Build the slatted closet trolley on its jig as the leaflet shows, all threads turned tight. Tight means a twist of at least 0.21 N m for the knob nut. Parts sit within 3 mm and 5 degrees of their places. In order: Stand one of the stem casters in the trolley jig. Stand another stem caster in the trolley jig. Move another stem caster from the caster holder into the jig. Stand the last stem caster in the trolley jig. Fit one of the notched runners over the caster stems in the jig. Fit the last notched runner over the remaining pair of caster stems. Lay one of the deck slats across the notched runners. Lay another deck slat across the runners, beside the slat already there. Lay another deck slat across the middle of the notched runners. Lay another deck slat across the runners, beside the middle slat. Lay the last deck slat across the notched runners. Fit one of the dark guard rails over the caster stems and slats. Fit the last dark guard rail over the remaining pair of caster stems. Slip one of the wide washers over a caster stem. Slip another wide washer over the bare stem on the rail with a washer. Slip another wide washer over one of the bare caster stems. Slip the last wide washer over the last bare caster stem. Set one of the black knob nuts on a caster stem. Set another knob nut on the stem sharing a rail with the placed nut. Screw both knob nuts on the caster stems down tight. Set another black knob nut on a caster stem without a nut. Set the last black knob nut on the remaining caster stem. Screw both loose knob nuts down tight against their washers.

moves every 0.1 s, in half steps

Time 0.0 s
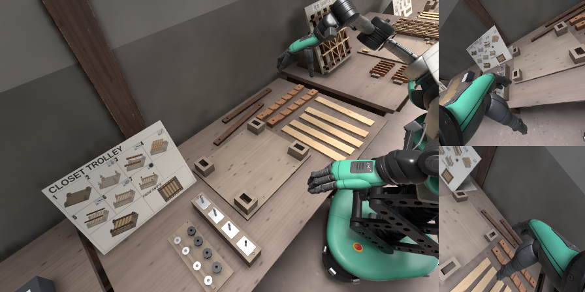C547 R559600432501600501410500545096t515488623i521606624m504606625r487607622l472604602e642589468 L561623321499600501589501455096t515512623i521394624m504394625r487393622l472396602e614631254

hold
B501502499
B503508497
R498500499 B505515494
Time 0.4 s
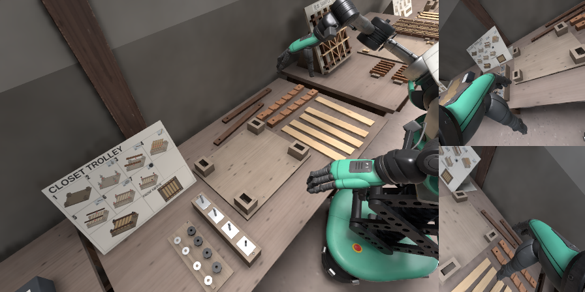C547 R559600432500600500411500545096t515488623i521606624m504606625r487607622l472604602e642589467 L560622320499600501589501454096t515512623i521394624m504394625r487393622l472396602e613631253

B508523490
B512531487
B515538485
B516544482
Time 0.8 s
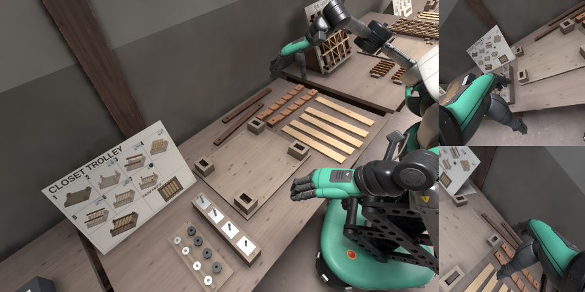C547 R551600427500600500412500548096t515488623i521606624m504606625r487607622l472604602e636589460 L549623316499600501587501452096t515512623i521394624m504394625r487393622l472396602e599631247

L498500499 B518550479
B521555477
B523559476
B524563474
